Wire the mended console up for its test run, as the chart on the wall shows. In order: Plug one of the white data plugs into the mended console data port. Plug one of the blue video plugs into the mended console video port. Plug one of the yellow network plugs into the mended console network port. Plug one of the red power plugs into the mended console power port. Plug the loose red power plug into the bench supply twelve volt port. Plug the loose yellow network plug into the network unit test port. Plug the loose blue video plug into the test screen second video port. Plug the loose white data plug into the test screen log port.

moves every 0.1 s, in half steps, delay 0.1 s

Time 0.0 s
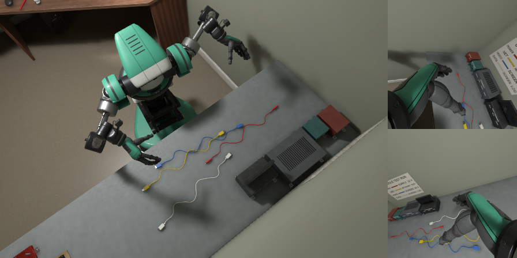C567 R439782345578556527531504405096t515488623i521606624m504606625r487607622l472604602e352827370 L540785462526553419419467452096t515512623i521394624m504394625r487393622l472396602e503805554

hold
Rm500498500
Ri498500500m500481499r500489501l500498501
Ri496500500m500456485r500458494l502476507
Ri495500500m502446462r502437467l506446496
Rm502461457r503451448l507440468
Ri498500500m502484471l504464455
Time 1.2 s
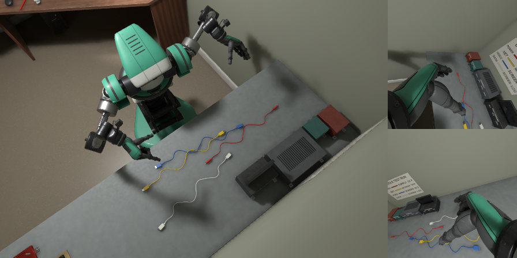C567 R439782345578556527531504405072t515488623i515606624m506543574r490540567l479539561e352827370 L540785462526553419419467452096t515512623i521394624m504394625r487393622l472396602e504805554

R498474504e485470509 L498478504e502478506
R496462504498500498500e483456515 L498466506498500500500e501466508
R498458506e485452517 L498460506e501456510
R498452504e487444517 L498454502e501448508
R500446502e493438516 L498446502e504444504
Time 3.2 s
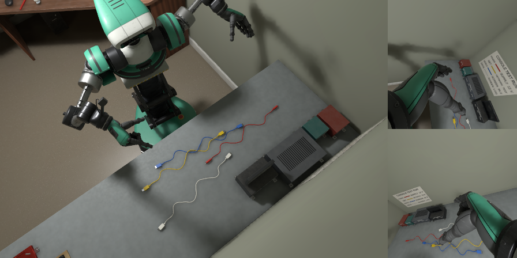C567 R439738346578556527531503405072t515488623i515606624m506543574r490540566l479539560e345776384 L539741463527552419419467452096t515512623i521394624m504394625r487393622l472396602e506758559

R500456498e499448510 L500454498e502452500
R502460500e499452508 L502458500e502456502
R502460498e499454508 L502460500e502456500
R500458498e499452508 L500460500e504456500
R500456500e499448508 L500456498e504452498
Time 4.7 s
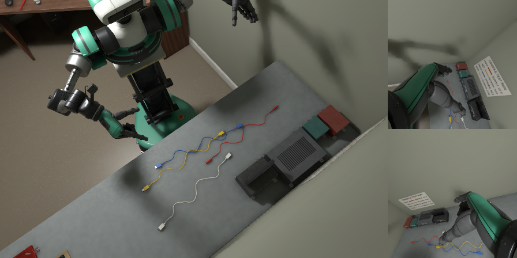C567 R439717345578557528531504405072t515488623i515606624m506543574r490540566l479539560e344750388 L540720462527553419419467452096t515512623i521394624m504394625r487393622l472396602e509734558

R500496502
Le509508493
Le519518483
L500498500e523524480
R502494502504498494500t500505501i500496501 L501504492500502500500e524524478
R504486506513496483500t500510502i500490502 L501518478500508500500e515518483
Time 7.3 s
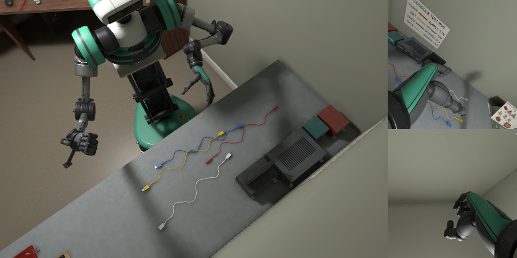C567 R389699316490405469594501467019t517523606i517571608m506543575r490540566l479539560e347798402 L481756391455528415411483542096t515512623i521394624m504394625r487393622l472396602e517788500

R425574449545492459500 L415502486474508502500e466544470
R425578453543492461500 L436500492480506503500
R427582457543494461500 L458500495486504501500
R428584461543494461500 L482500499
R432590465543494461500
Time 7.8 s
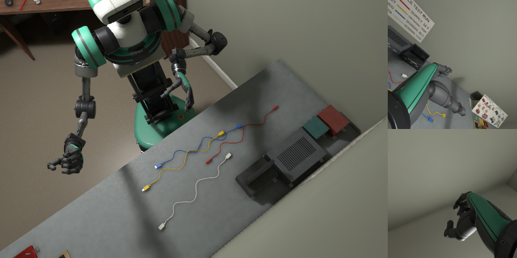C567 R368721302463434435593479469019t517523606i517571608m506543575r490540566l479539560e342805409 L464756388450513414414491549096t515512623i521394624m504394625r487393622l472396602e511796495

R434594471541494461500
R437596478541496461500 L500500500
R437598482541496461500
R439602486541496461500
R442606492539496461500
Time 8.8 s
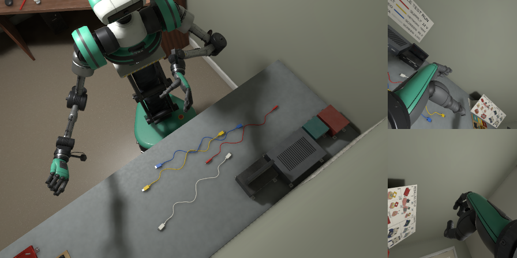C567 R336777297453525415566447447019t517523606i517571608m506543575r490540566l479539560e324811426 L464756388450512414414490549096t515512623i521394624m504394625r487393622l472396602e511796495

R456606535541500459500
R455604543541502457500e473506544
R458600551541502457500e479508547
R460596559541502457500e477506549
R461590570541504455500
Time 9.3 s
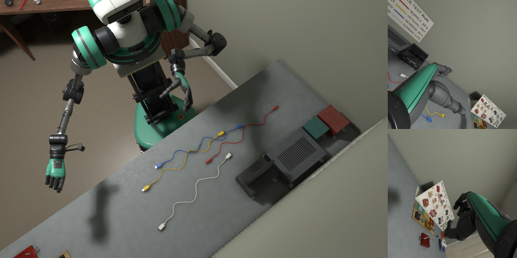C567 R326806309471568432545447428019t517523606i517571608m506543575r490540566l479539560e317812439 L464756388450512414414490549096t515512623i521394624m504394625r487393622l472396602e511796495

R463586578543504453500
R466578586543504453500
R468570594543504455500
R469560602543504455500
R471548608543506455500
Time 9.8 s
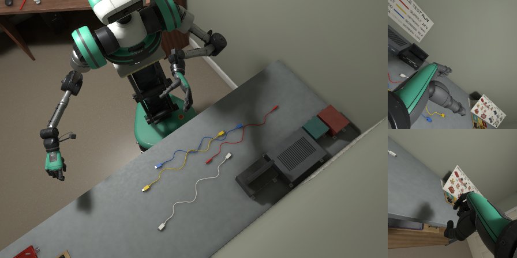C567 R318828332504593463522463410019t517523606i517571608m506543575r490540566l479539560e313813454 L464756388450512414414490549096t515512623i521394624m504394625r487393622l472396602e511796495

R472536614543506455500
R474524615541504457500
R477514607539504461500
R480508591532502466500
R485506569526502476500
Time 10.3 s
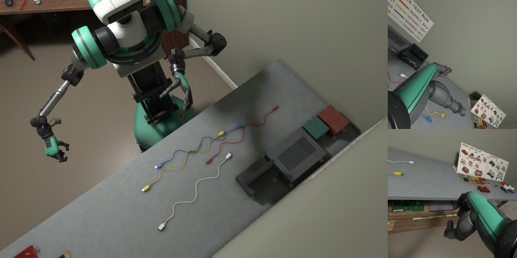C567 R313835362540592495508491401019t517523606i517571608m506543575r490540566l479539560e312812468 L464756388450512414414490549096t515512623i521394624m504394625r487393622l472396602e511796495

R491506543517500485500
R497504520509500493500
hold
hold
hold
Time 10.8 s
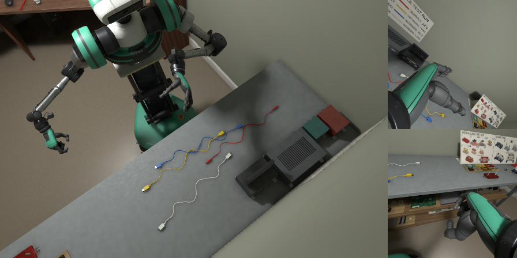C567 R312836370549587503507500400019t517523606i517571608m506543575r490540566l479539560e312812470 L464756388450512414414490549096t515512623i521394624m504394625r487393622l472396602e511796495

Le482520495
Le457548491
Le437564486
Le429564485
Le421560483
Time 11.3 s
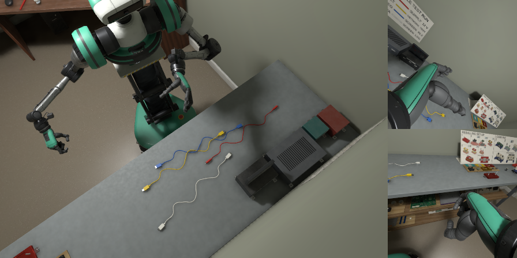C567 R312836370549587503507500400019t517523606i517571608m506543575r490540566l479539560e312812470 L463756388449513415414490550096t515512623i521394624m504394625r487393622l472396602e504804494

L502498500e415556482
Le409550482
L502500500500498502500e405542482
Le407534482
Le437520488
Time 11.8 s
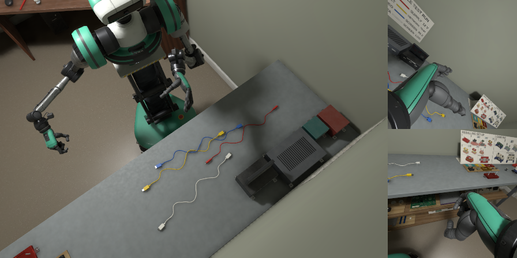C567 R312836370548587503507500400019t517523606i517571608m506543575r490540566l479539560e312812470 L464756388450512415414490549096t515512623i521394624m504394625r487393622l472396602e477819489

hold
hold
hold
B502502503
B507507511
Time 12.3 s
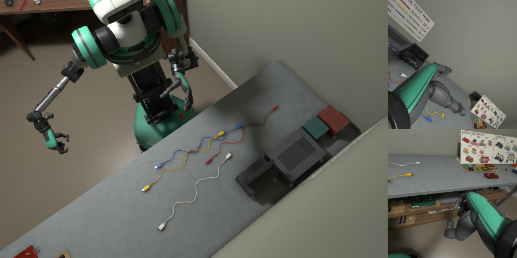C567 R312836370549587503507500400019t517523606i517571608m506543575r490540566l479539560e312812470 L464757388450512414413490549096t515512623i521394624m504394625r487393622l472396602e474820488

B513515521
B519524532
B525531543
B531538552
L508500501 B535544560
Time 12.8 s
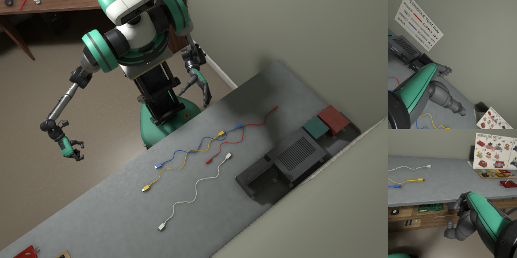C567 R340836359548587508518499402019t517523606i517571608m506543575r490540566l479539560e326812460 L488756393460512409409490539096t515512623i521394624m504394625r487393622l472396602e486820492

B538549566
B541552572
B543555575
B544557577
B543557577
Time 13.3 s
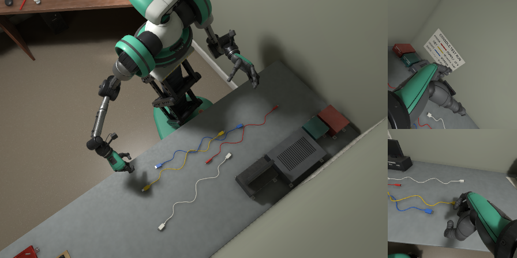C567 R416836343544587522545500410019t517523606i517571608m506543575r490540566l479539560e378812436 L550757417486512402401490513096t515512623i521394624m504394625r487393622l472396602e521820514

B543555575
B541552571
B538548566
B534543559
B530537551
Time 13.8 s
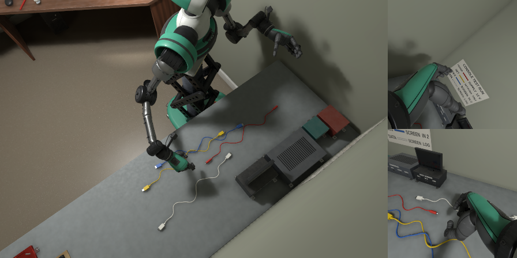C567 R486836348537588532565500424019t517523606i517571608m506543575r490540566l479539560e426812428 L597757453511512401401489488096t515512623i521394624m504394625r487393622l472396602e545820539

B525530542
R494500500 B519522532
B512514520
B506507509
hold
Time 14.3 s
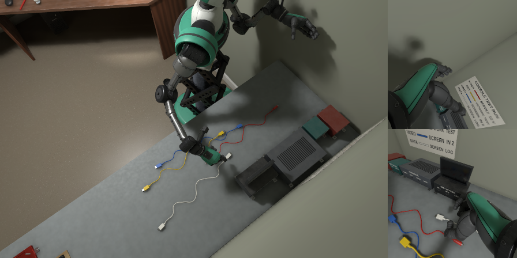C567 R513836355533588535573500431019t517523606i517571608m506543575r490540566l479539560e445812429 L613757471520512403403489478096t515512623i521394624m504394625r487393622l472396602e553820551

hold
hold
hold
hold
hold
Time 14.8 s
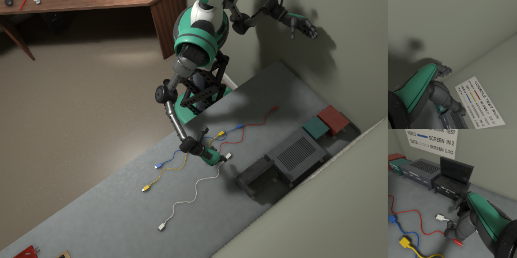C567 R513836355534587535573500431019t517523606i517571608m506543575r490540566l479539560e445812429 L613756470521512403403490478096t515512623i521394624m504394625r487393622l472396602e553820551

hold
hold
R504520496
R511540491
R515560485500502500500
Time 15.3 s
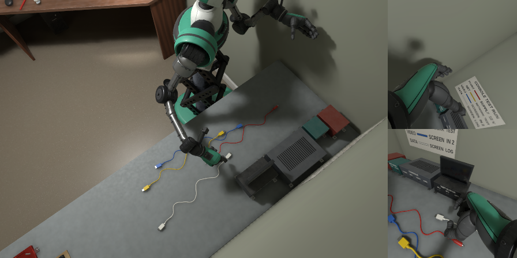C567 R513840354534587535573500431019t517523606i517571608m506543575r490540566l479539560e446812429 L612756470521512403403490478096t515512623i521394624m504394625r487393622l472396602e553820551

R517568483
R515564485
R511546489500502502500
R506522494
R502506500
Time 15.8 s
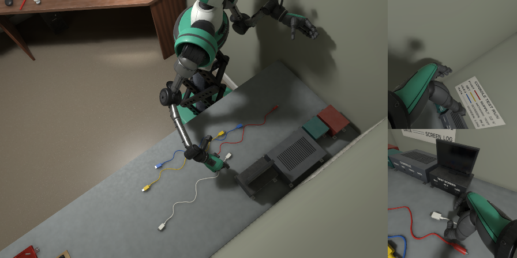C567 R517853351534587535572500430019t517523606i517571608m506543575r490540566l479539560e450814427 L613756470521512403403490478096t515512623i521394624m504394625r487393622l472396602e553820551

hold
hold
hold
R509510511
R523520522
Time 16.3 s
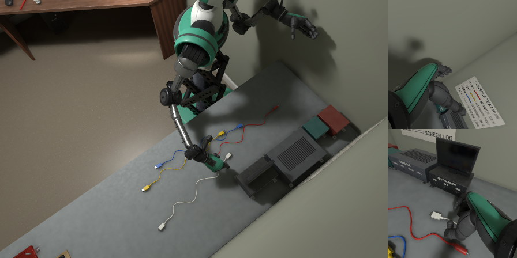C567 R517854352534588535572500430019t517523606i517571608m506543575r490540566l479539560e451815428 L612756470521512403403490478096t515512623i521394624m504394625r487393622l472396602e553820551

R532528532
R536530534500500498500
R530532530
R523530522
R513532513
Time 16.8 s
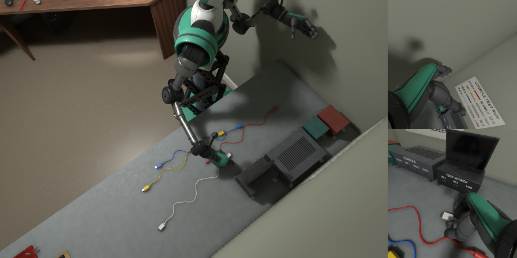C567 R525862359534587535572500430019t517523606i517571608m506543575r490540566l479539560e453818433 L613756470521512403403490478096t515512623i521394624m504394625r487393622l472396602e553820551

R506530504
R502524502
R500518500
hold
hold
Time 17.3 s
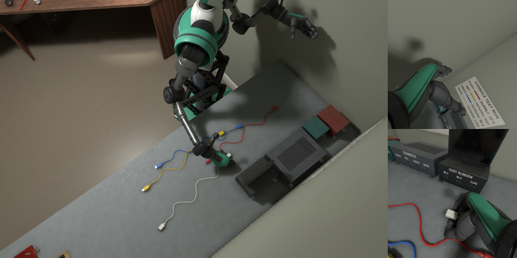C567 R526867360534587535572499430019t518523606i517570607m506543574r490540566l479539560e455819433 L612756471521512403403490478096t515512623i521394624m504394625r487393622l472396602e553820551

Rt499501501
Rt498501501
hold
R500506502
R500504502m500500499
R500504500500500500500
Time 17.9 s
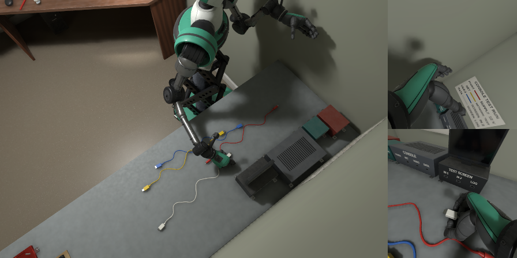C567 R526867360534587535572500430019t517523606i517571607m506544575r490540566l479539560e454819433 L612756471521512403403490478096t515512623i521394624m504394625r487393622l472396602e553820551

R500504500t498500501
Ri499501501
Rm500500501
Rt498500501
Rt499503500i500497500
Rt500505500i501495500
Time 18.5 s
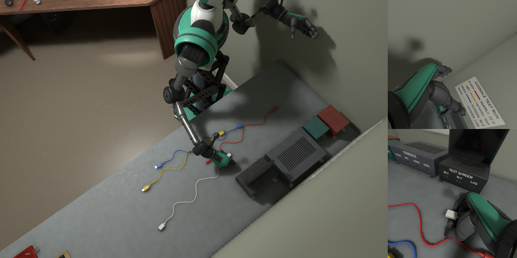C567 R526866360534587535572500430018t517523607i517570608m506543574r490540566l479539560e454819433 L612756471521512403403490478096t515512623i521394624m504394625r487393622l472396602e553820551

Ri501495500
Ri501495500
Ri501495500
Ri500495500
Rt499503500i500495500
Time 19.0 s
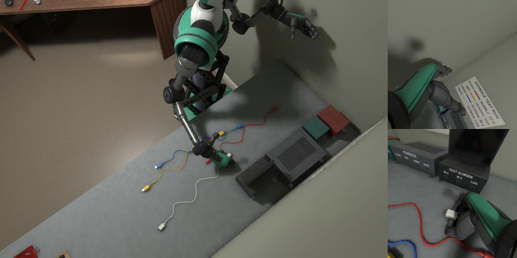C567 R526867360534587535572500430010t518527606i518562608m506543574r490540566l479539560e454819433 L612756471521512403403490478096t515512623i521394624m504394625r487393622l472396602e553820551

Rt500504500i500499500
Rt500505500
Rt499500500i500499500
Rt500503499i501495498m500500499r500500498l500500499
Rt500507497i501491496m500500497r500500497l500500497
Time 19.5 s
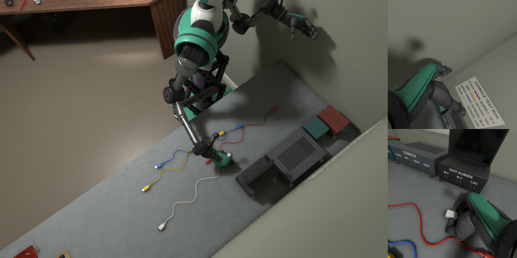C567 R526867360534587535572500430007t518530606i518560608m506543574r490540566l479539559e455819434 L612756471521512403403490478096t515512623i521394624m504394625r487393622l472396602e553820551

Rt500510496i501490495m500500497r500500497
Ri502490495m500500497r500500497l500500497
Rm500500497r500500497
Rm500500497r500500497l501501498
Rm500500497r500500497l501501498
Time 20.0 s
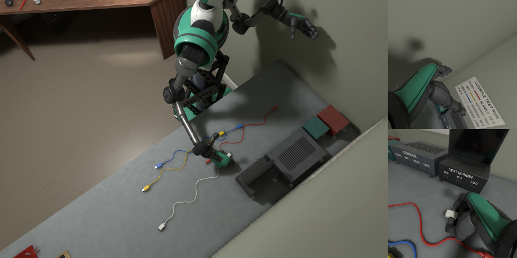C567 R526867360534587535572500430005t519531606i519560608m506544569r490540560l479540555e455819434 L612756470521512403403490478096t515512623i521394624m504394625r487393622l472396602e553820551

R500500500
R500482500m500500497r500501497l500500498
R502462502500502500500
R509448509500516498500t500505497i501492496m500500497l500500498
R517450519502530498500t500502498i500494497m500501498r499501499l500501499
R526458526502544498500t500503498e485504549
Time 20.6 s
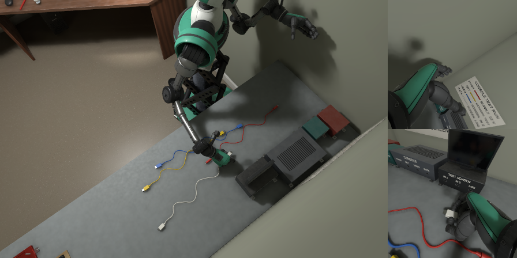C567 R527859361537587532566499425005t518532607i519560608m506544564r491541557l479541552e453819438 L613756470521512403403490478096t515512623i521394624m504394625r487393622l472396602e553820551

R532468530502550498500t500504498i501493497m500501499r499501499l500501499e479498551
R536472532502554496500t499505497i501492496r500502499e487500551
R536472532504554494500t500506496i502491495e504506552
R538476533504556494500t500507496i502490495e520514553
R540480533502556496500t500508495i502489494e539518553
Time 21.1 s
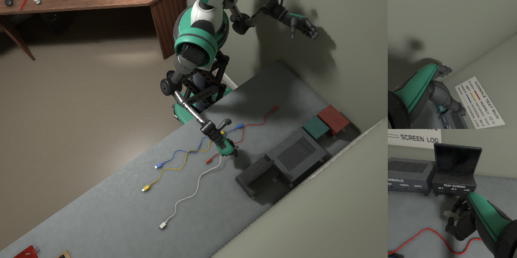C567 R536851368550585514526500403006t519532607i519560608m506545563r490543556l478542551e452820451 L612756470521512403403490478096t515512623i521394624m504394625r487393622l472396602e553820551

R542486531502556498500e553522550
R544492531504556500500e561522542
R548500531504556500500e568520531
R550506529504556502500e571518519
R554516530504556504500e576518503
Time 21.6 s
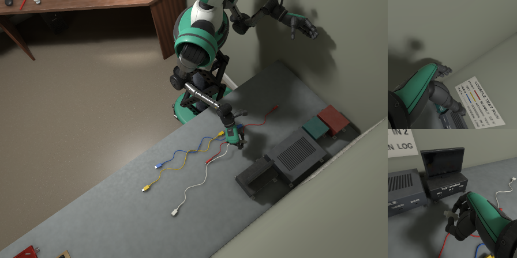C567 R548849375552584489476502403006t519532607i518560608m506545563r490543556l478542551e468825461 L613756470521512403403490478096t515512623i521394624m504394625r487393622l472396602e553820551

R560522530504554504500e581516487
R564528530506554506500e586514476
R564530528506554506500e592508466
R559534518504550506500e587502456
R552536505504544504500e578496449
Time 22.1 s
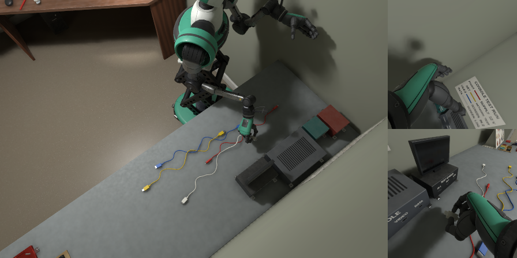C567 R563855382539587469433503426006t519532607i518560609m506545563r490543556l478542551e489828455 L613756470521512403403490478096t515512623i521394624m504394625r487393622l472396602e553820551

R537532490502530502500e558494450
R523526482502518502500e537494456
R509516485502510500500e518496473
R504506494t500507496i502490494e507498488
R500500500t499504498i501493496
